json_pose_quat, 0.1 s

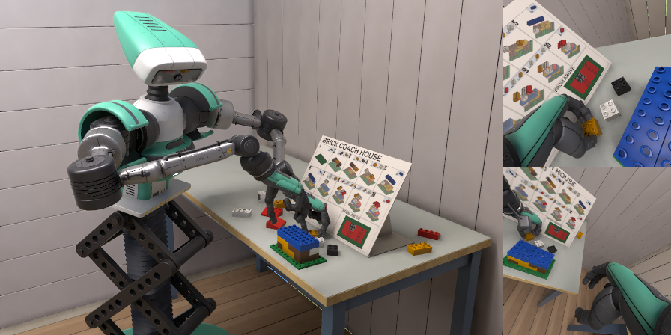R 520 -150 961, 0 1 -100, 79 61 1, 44, tips 15 17 124, 24 77 125, 6 77 125, -10 40 66, -22 39 60. L 495 168 783, 0 0 -100, -91 -41 0, 25, tips 15 -27 124, 24 -67 125, 6 -68 125, -10 -40 60, -21 -40 54. Base. Camera 894 -1172 1426, -40 87 -30, 91 41 -1
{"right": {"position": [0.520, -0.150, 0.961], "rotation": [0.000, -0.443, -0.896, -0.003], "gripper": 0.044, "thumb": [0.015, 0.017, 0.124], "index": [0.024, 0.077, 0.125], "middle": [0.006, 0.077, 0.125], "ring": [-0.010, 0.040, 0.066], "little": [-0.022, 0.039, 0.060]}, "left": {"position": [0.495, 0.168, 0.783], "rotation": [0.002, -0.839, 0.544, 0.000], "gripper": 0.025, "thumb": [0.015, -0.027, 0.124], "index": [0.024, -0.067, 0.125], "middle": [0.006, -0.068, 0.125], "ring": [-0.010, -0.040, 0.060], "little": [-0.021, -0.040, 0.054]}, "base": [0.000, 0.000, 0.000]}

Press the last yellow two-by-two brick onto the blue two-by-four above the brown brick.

{"right": {"thumb": [0.015, 0.018, 0.124], "ring": [-0.010, 0.041, 0.065], "little": [-0.021, 0.039, 0.059]}, "left": {"position": [0.495, 0.168, 0.784], "gripper": 0.011, "thumb": [0.020, -0.063, 0.108], "index": [0.021, -0.047, 0.118], "middle": [0.005, -0.051, 0.118], "ring": [-0.010, -0.041, 0.057], "little": [-0.021, -0.041, 0.052]}}
